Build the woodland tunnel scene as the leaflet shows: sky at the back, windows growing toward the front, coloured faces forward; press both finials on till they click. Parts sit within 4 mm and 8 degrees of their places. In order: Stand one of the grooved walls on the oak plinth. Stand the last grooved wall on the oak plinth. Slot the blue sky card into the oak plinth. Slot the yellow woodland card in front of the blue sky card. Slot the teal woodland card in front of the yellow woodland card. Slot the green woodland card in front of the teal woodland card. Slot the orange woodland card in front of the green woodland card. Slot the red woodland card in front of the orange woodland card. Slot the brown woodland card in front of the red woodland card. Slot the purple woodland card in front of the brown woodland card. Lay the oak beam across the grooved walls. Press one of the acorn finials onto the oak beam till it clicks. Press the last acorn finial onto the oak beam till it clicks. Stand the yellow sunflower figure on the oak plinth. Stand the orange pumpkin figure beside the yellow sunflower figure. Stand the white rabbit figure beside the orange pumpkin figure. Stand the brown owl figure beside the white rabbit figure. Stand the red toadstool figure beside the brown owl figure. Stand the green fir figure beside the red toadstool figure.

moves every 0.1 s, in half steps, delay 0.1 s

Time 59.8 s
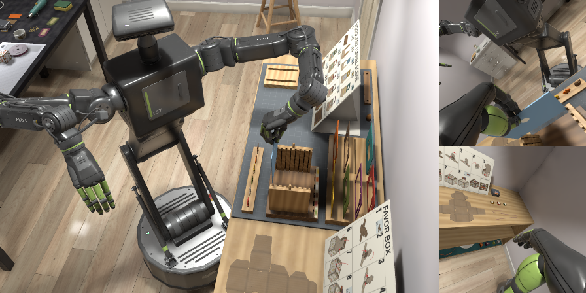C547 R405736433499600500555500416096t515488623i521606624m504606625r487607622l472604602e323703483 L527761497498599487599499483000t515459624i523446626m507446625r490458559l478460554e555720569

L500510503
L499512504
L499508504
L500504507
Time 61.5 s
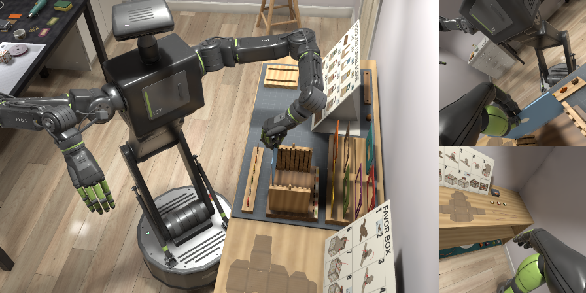C547 R405736433499600500555500416096t515488623i521606624m504606625r487607622l472604602e323703483 L527769497499599490599500483000t515459624i523446626m507446625r490458559l478460554e555724567

L504546495506500499500
L501556498
L500566503
L499566504
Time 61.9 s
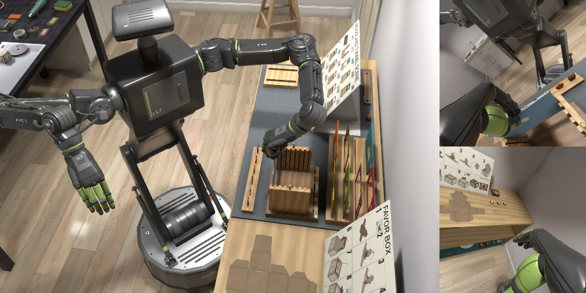C547 R405736433499600500555500416096t515488623i521606624m504606625r487607622l472604602e323703483 L528784496499600493599500483000t515459624i523446626m507446625r490458559l478460554e556728565

L500560503t502494499m499503499
L500546503e500516493
L500532503t501495499i500503499m500502499e499504494
L499516502t500498499i500501500m500501500e500502497
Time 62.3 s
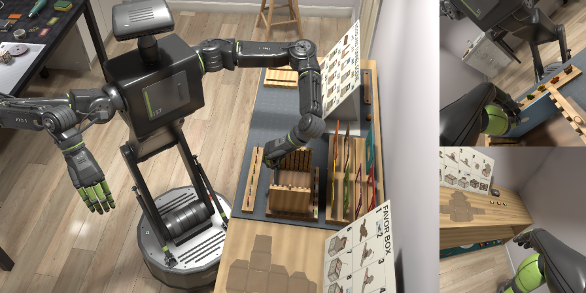C547 R405736433499600500555500416096t515488623i521606624m504606625r487607622l472604602e323703483 L528793496498600492599500483000t515460625i524446626m506446625r490458559l478460554e556731564

Lt500501499i500499500m501499500
Lt500503500i500497500m500496500
L500500503t500504500i500496500m500495500
Lm500497500
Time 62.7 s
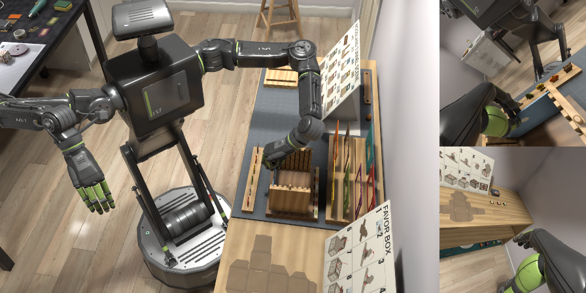C547 R405736433499600500555500416096t515488623i521606624m504606625r487607622l472604602e323703483 L528793496499600492599500483006t515463625i524443626m506442625r490458559l478460554e556732564

Lr500500502l500500502
Lr500502503l501502503
Lr500502504l501502503
Lr500501503l501501503
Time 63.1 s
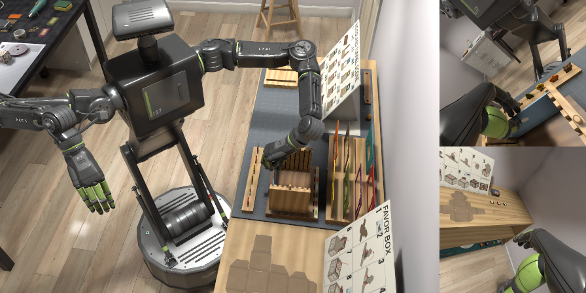C547 R405736433499600500555500416096t515488623i521606624m504606625r487607622l472604602e323703483 L528793496499600492599500483008t515464625i524442626m507441625r490460563l479462557e556732564

hold
Lr500500502
Lr500500502l500500501
L500494503
L500472503
L502450501500494500500t500504500i500496500m500496500l500499501
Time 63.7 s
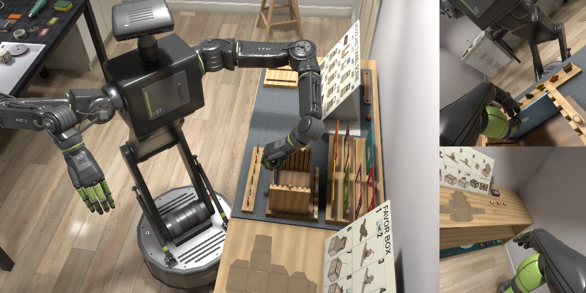C547 R405736433499600500555500416096t515488623i521606624m504606625r487607622l472604602e323703483 L528791496499600492599500483008t515464625i524442626m507441625r490460566l479462559e556731565

L515452496500470500500
L529472494500444500500
L539486491500428500500e505490554
L542494491499426502500
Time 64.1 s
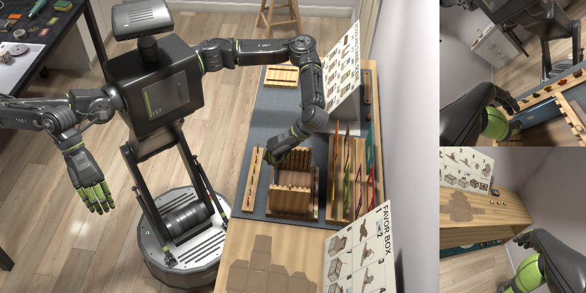C547 R405736433499600500555500416096t515488623i521606624m504606625r487607622l472604602e323703483 L532785494501600492599500511015t515468625i524438626m507437625r490460566l478461560e557728572

L542498491499424502500
L542498491500424500500
L540498490498424499500e498488546
L537496490498424499500
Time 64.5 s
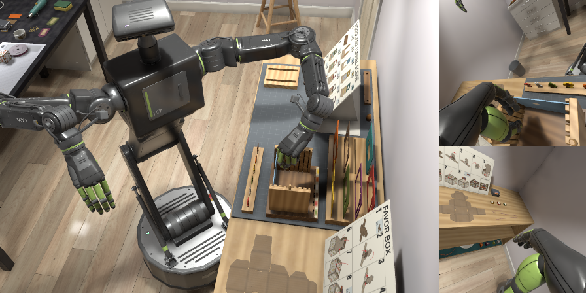C547 R405736433499600500555500416096t515488623i521606624m504606625r487607622l472604602e323703483 L542784492505600494573500568016t515468625i524438626m507437625r490460566l478461560e557728583

L537496490500424500500
L537498490499424502500
L538498489498426499500
L538498489500424500500
